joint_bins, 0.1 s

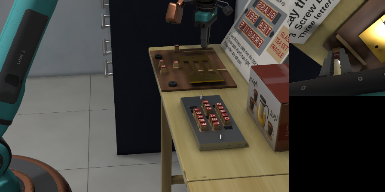R joints -38 25 86 0 69 -120, 709 508 35, 0 0 -100, -36 -93 0, 14. Camera 613 -1014 606, -7 88 -46, 100 7 -2

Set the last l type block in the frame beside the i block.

128 127 126 128 130 128 0
